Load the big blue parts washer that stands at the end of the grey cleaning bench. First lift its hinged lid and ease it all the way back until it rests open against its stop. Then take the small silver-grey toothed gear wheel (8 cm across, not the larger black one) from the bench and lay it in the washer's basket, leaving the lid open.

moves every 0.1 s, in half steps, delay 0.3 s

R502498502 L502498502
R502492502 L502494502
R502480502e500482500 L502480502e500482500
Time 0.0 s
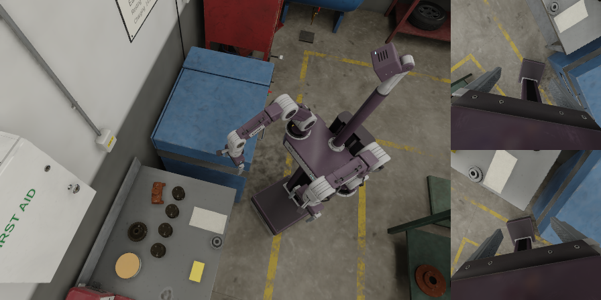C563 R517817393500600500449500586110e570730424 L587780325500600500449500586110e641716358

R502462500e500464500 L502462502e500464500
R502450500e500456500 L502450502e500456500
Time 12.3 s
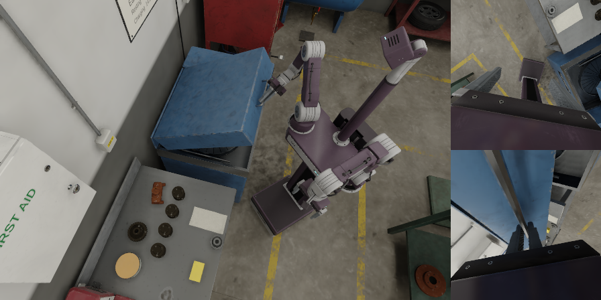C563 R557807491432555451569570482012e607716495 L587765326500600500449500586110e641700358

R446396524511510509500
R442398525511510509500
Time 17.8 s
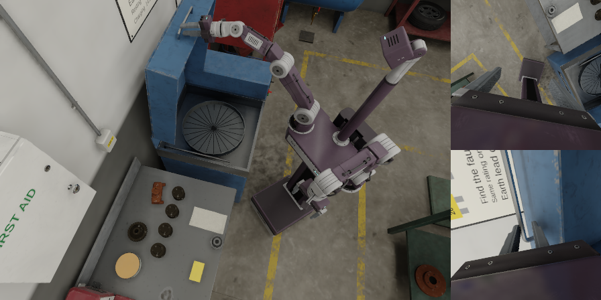C563 R452711520406523525523597497028e569716472 L586765326500600500449500586110e641700358

R526486390520472484500
R517494385520470486500
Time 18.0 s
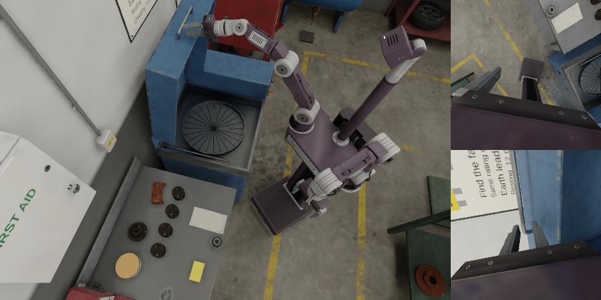C563 R456709517406526523528596504028e573712470 L586765326500600500449500586110e641700358

R511502384519470488500
R509508384517470488500
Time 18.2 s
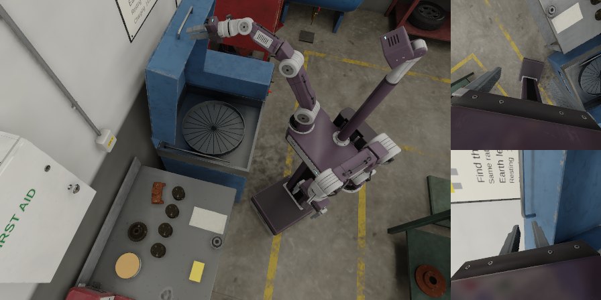C563 R461706505407532515534593515028e577708466 L587765326500600500449500586110e641700358

R507512384517470488509
R507518384517470490500
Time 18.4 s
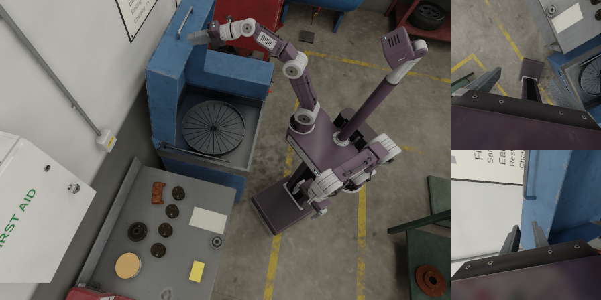C563 R463706496407535510536590524028e579706462 L587765326500600500449500586110e641700358

R505524385517470490520
R505528387517470490500
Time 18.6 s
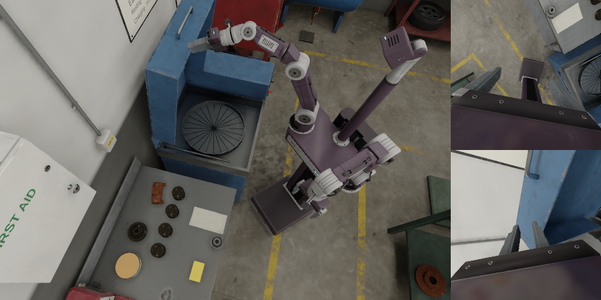C563 R464707480408540501537585536028e581705459 L586765326500600500449500586110e641700358

R504534391517470490514
R504540393517470490500
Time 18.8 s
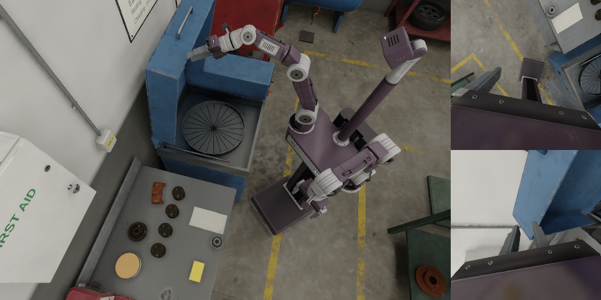C563 R464708471410543496537582543028e582704456 L586765326500600500449500586110e641700358

R504546395517470492516
R506550399517470492500
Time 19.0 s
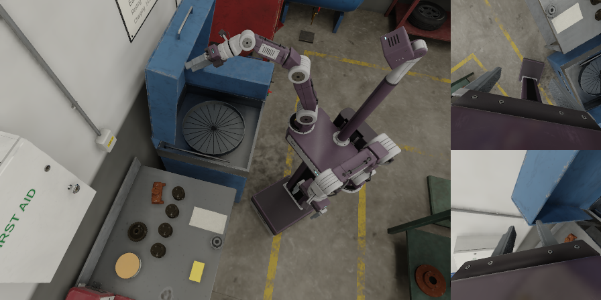C563 R464712456413547488534577555048e582704453 L587765326500600500449500586110e641700358

R507550401517472492514
R509552400515472492500
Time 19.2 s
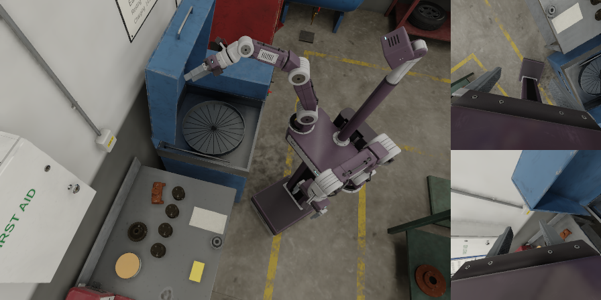C563 R464715448415550483531573561062e580704451 L587765326500600500449500586110e641700358

R509558404515472494511
R511560406517472494500
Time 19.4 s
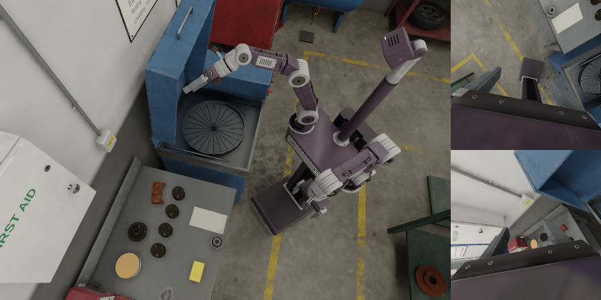C563 R464720436419554478526568569078e579705449 L586765326500600500449500586110e641700358

R514560408517472494506
R516560410515472494500
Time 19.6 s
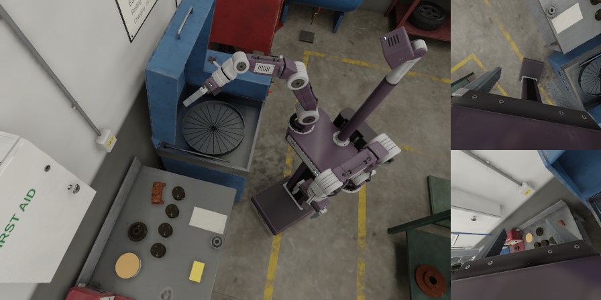C563 R465728423424559472520561577092e578706446 L586765326500600500449500586110e641700358

R516562412516474496500
R518564411516474496500
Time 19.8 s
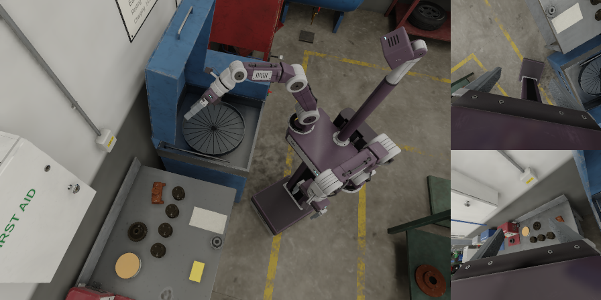C563 R466735413429563469513555583103e576707443 L586765326500600500449500586110e641700358

R522564413516472498500
R524564415516472498500
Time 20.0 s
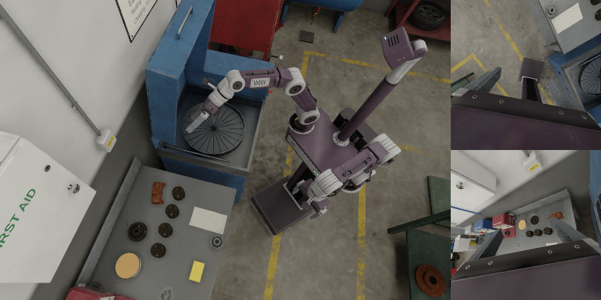C563 R467741403433566466505550587109e573708440 L586765325500600500449500586110e641700358

R526564414514474498500
R528564414514474500500
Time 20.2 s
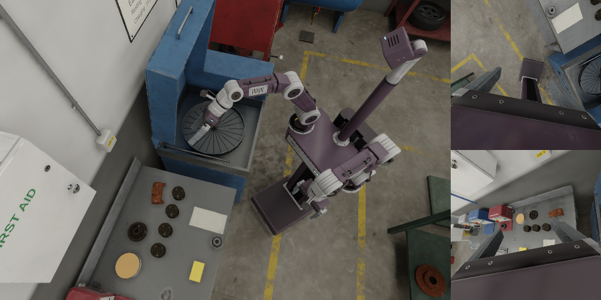C563 R468748393438569464497544590109e571710436 L586765325500600500449500586110e641700358

R531564416514472500500
R533562416512472503500
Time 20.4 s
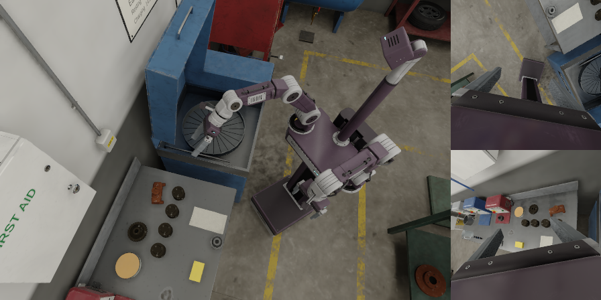C563 R470756384442572462488538592109e569712432 L586765325500600500449500586110e641700358

R533560416512474503500
R537560417512474503500
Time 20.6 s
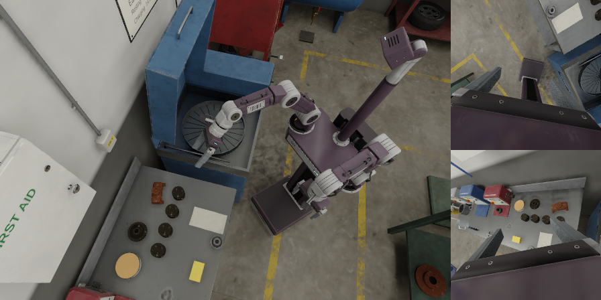C563 R473763374446574461479533592109e568715428 L587765325500600500449500586110e641700358

R539560417511472505500
R541558419511472505500
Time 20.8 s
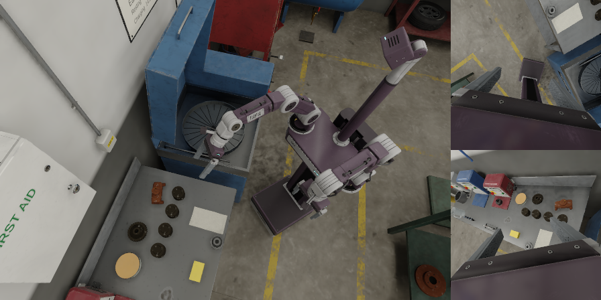C563 R476770365449576460470528591109e567718424 L587765325500600500449500586110e641700358

R543558421511474505500
R545560420509474507500
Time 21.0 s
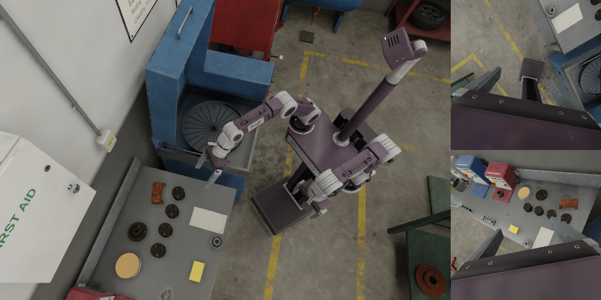C563 R479775358452577459463524590109e566721419 L587765325500600500449500586110e641700358

R547560422509474507500
R548560426509474507500
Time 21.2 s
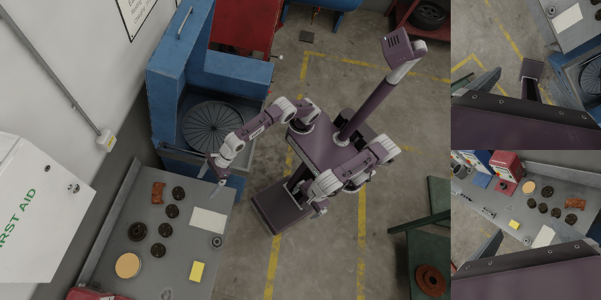C563 R483782349455578458453520586109e565725414 L587765325500600500449500586110e642700358

R548562430507474507500
R545560438507476507500
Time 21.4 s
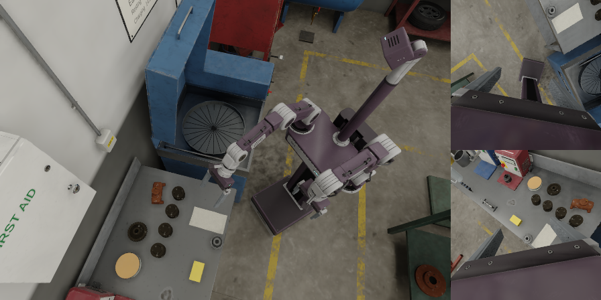C563 R488790338458579456443514581109e565729409 L587765325500600500449500586110e642700358

R540554449507480507500
R532542462505484506500
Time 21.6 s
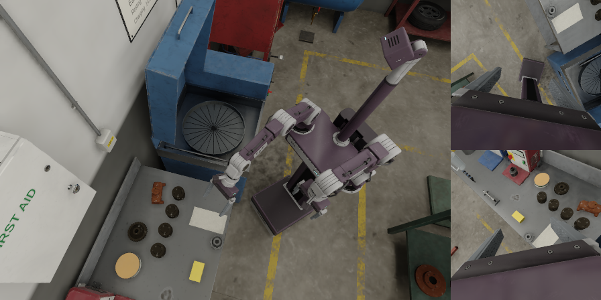C563 R492795332460580456437510577109e566733405 L587765325500600500449500586110e642700358

R523530475502488504500
R513516488
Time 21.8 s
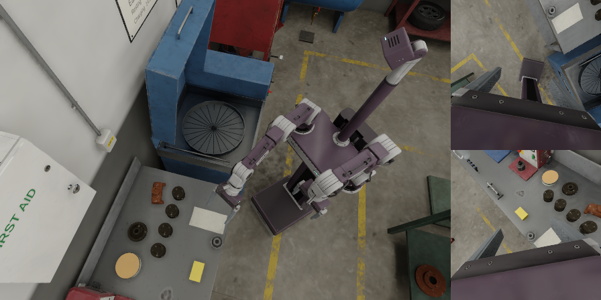C563 R498804322462581454428505569109e566738400 L587765325500600500449500586110e642700358

R506504499500498500500
hold
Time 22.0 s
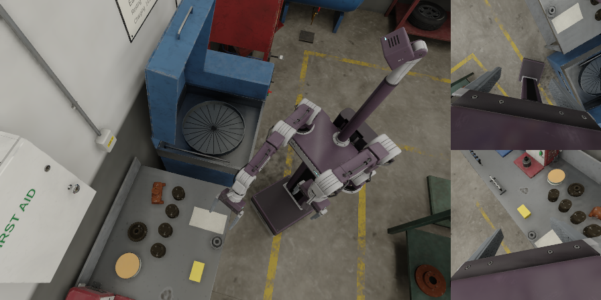C563 R502809318463581454424502565109e567742397 L587765325500600500449500586110e642700358

hold
hold
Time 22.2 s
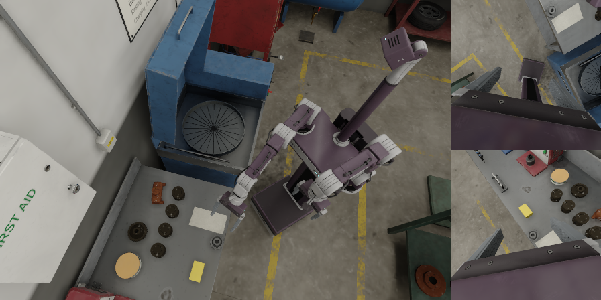C563 R503811316464581454422501563109e567743396 L587765325500600500449500586110e642700358

hold
hold
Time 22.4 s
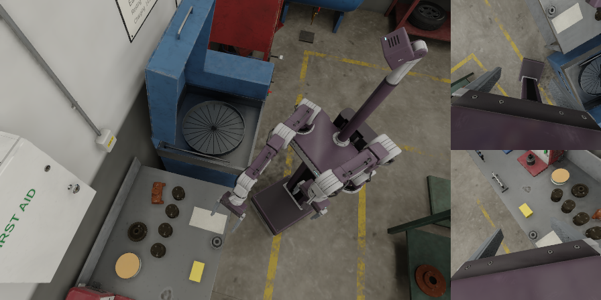C563 R503811316464581454422501563109e567743396 L587765325500600500449500586110e642700358

R505498506
R505498507
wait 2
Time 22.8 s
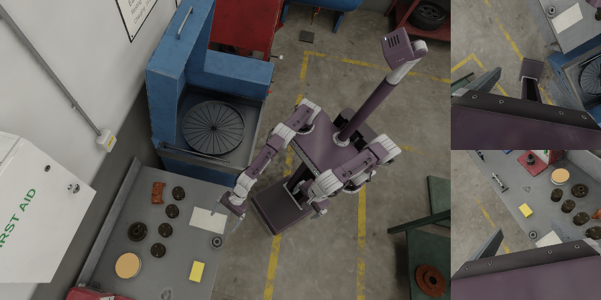C563 R503811316464581453422501563109e567743396 L587765325500600500449500586110e641700358

hold
hold
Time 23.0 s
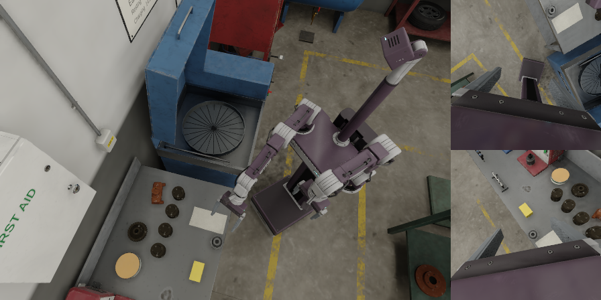C563 R503811316464581454422501563109e568742397 L587765325500600500449500586110e641700358

R502502504 L502502502
R502506504e500508500 L502506502e498508498
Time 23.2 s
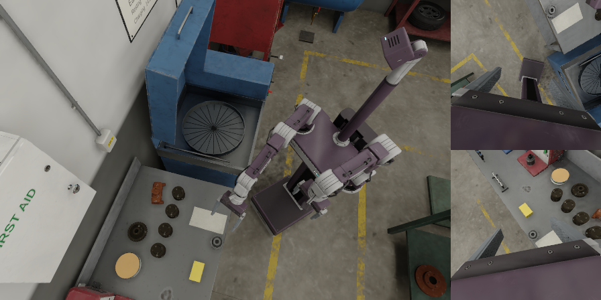C563 R503811316464581453422501563109e568742397 L587765325500600500449500586110e642700358

R502512502e500518500 L502512504e498518498
R500520502e500526500 L500520504e498526500
R500526502e500532500 L500528504e498530500
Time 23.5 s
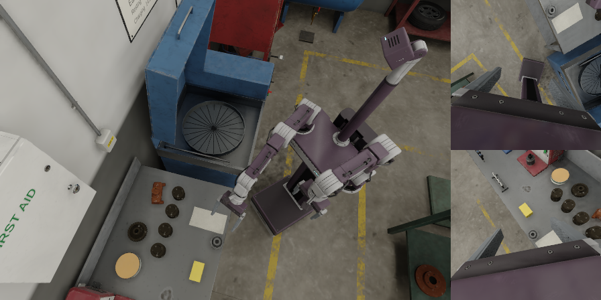C563 R503812317464581454422501563109e568742397 L587765325500600500449500586110e641700358

R500534504e500536500 L502534502e498536498
R502540504e500540500 L502540502e500540500
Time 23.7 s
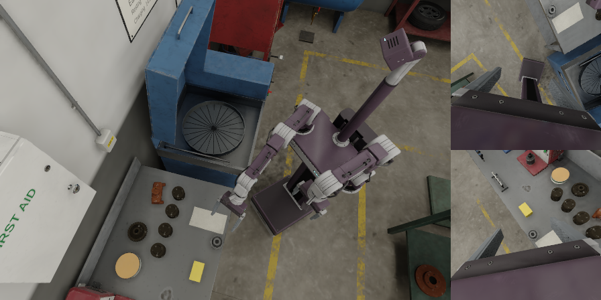C563 R503813317464581453422501563109e568744397 L587767325500600500449500586110e642702358

R502546502e500544498 L502546502e500542500
R502548502e500546498 L502550504e500542500
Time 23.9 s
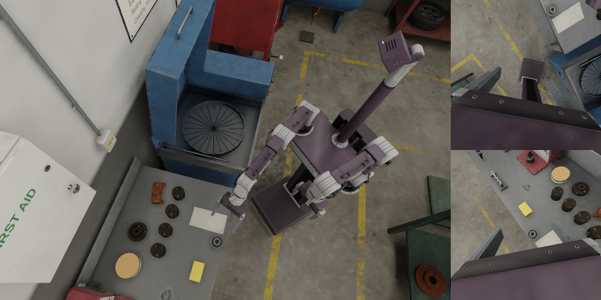C563 R503815316464581453422501563109e568747397 L587769325500600500449500586110e641705358

R502542502e500544500 L502544504e498542500
R502540504e500542500 L500540504e498542498
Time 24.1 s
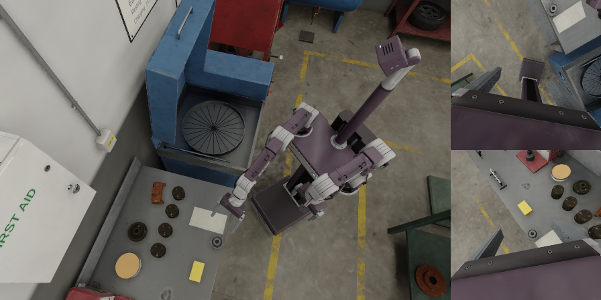C563 R503821317464581454422501563109e567751397 L587774325500600500449500586110e642709358

R502538504e500542500 L500538502e498542498
R500538502e500544500 L502540502e498542498
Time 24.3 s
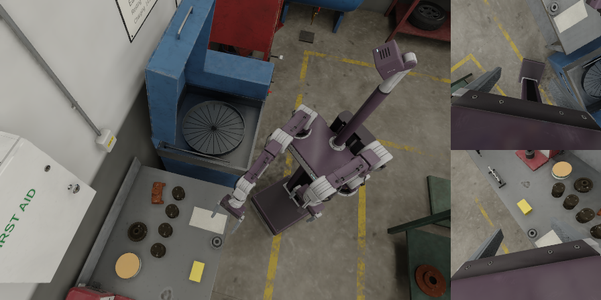C563 R503826316464581454422501563109e567756396 L587780325500600500449500586110e642714358

R500538502e500544500 L502540504e500542500
R502538502e500542500 L502538504e500542500
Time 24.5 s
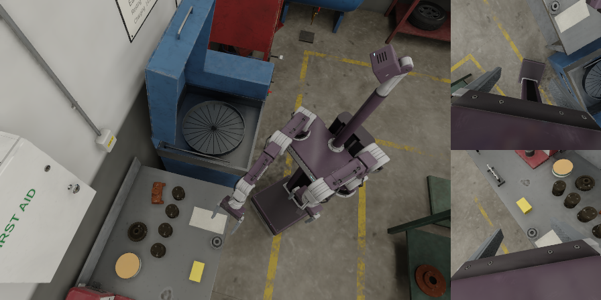C563 R503831317464581454422501563109e567761396 L587784325500600500449500586110e642718358

R502540504e500542500 L502538502e498542498
R502538504e500542500 L502538502e498542498
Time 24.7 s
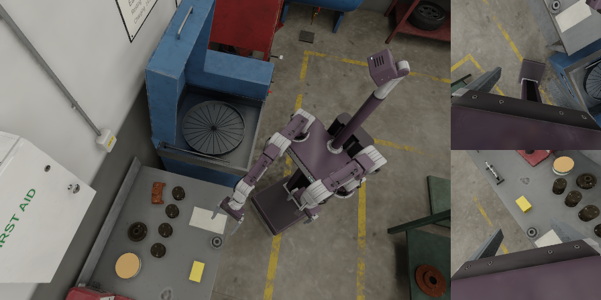C563 R503834317464581454422501563109e567765396 L587788325500600500449500586110e642723358

R500540502e500544500 L500542504e498542498
R500538502e500544500 L500540504e498542500
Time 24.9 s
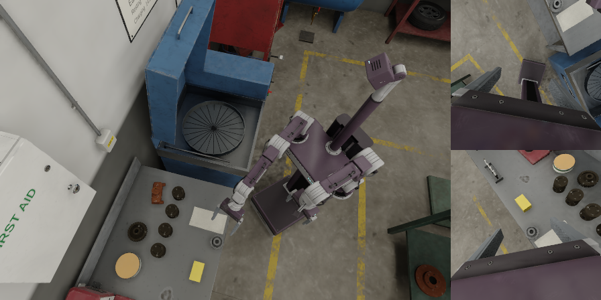C563 R503840317464581453422501563109e567770396 L587793325500600500449500586110e642727358

R502538502e500542500 L502538502e498542498
R502538502e500542500 L502536502e500542498
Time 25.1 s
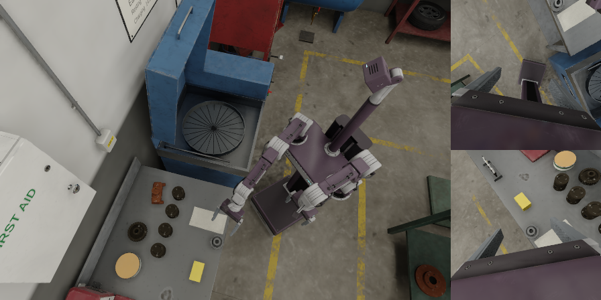C563 R503844317464581454422501563109e567774397 L587798325500600500449500586110e642732358

R502538502e500542500 L502538502e498542500
R502540504e500542500 L502542504e498542500
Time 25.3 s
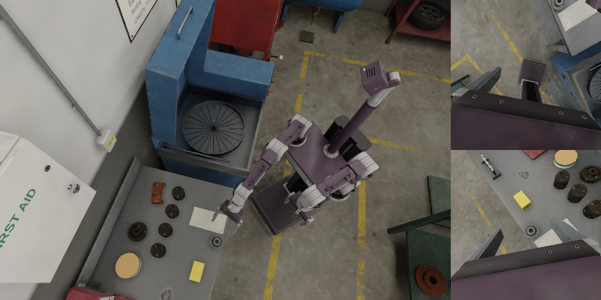C563 R503849317464581453422501563109e567779396 L587802325500600500449500586110e642736358

R502540504e500542500 L502542504e498542500
R500538502e500544500 L500538502e498542498
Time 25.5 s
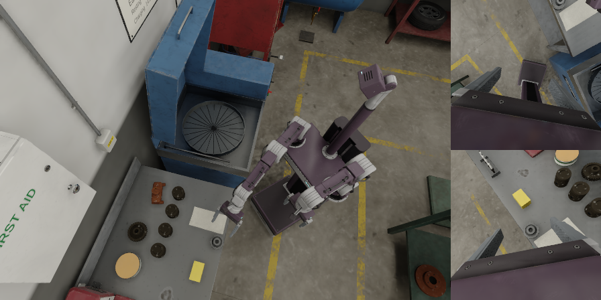C563 R503853316464581453422501563109e567783396 L587807325500600500449500586110e642740358

R500536502e500542500 L500536502e498542498
R500540502e500542500 L502540502e498542500
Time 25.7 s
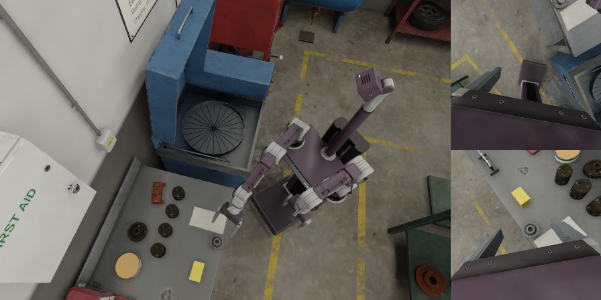C563 R503856316464581453422501563109e567788396 L587810325500600500449500586110e642745358

R502540502e500542500 L502540504e500542500
R502540502e500542500 L502542504e500542500
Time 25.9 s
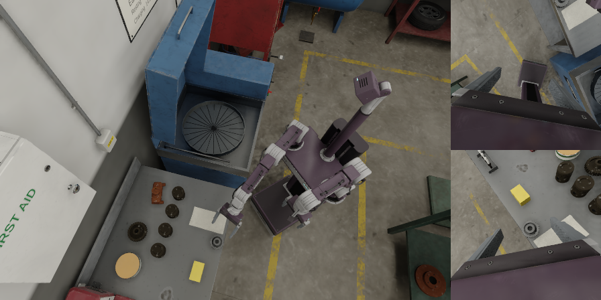C563 R503862317464581453422501563109e567792396 L587816325500600500449500586110e642749358

R502538502e500542500 L500538502e498542498
R500540504e500542500 L500538502e498542498
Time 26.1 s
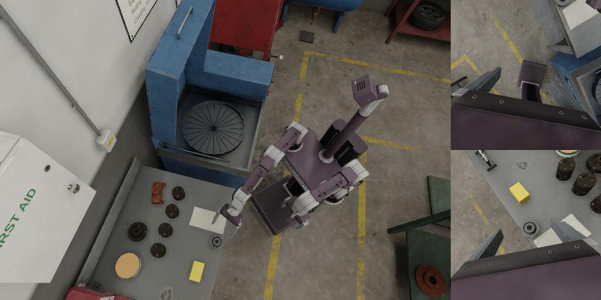C563 R503866317464581453422501563109e567796396 L587820325500600500449500586110e642754358

R500538504e500542500 L502538502e498542498
R502540502e500542500 L502542502e500542500
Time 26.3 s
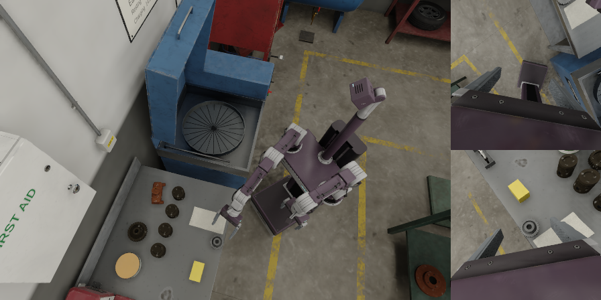C563 R503870316464581453422501563109e567801396 L587823325500600500449500586110e642758358

R502538502e500542500 L502540502e500542500
R502538502e500542500 L502538504e498542500
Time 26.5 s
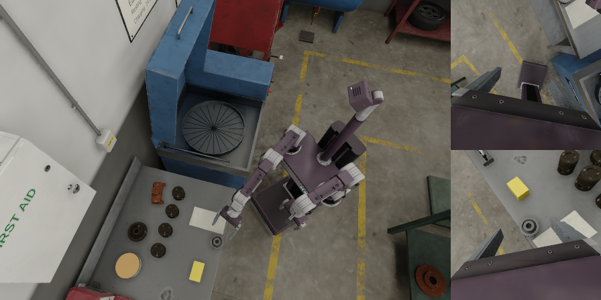C563 R503874316464581453422501563109e567805396 L587828325500600500449500586110e641763358

R500538502e500542500 L500538504e498542500
R500538502e500542500 L500538502e498542498
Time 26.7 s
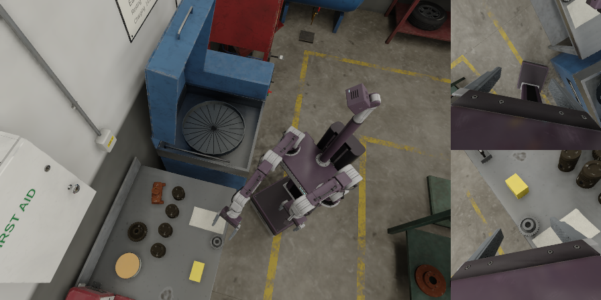C563 R503880317464581453422501563109e567810396 L587833325500600500449500586110e642767358

R500538502e500542500 L502540502e498542498
R502538502e500542500 L502538502e500542500
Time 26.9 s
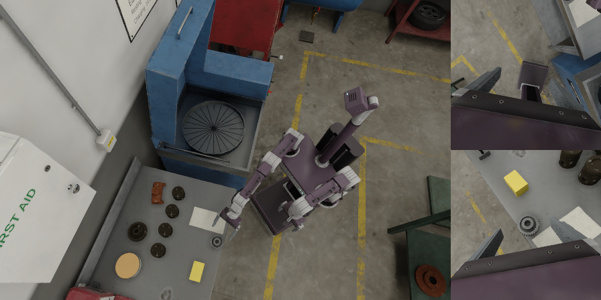C563 R503883317464581453422501563109e567814396 L587837325500600500449500586110e642772358

R502538502e500542500 L502538502e498542500
R502536502e500540500 L500536502e498542498
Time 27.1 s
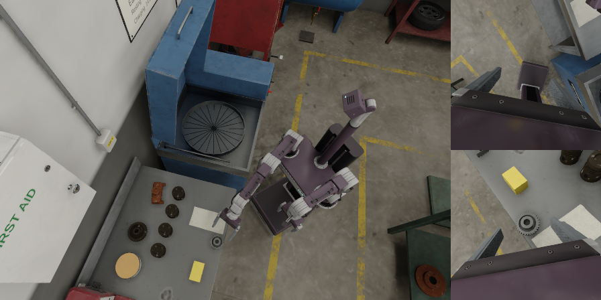C563 R503888317464581453422501563109e567819396 L587841325500600500449500586110e642776358

R500532502e500538500 L500532502e498542498
R500526502e500534502 L500526504e498538498
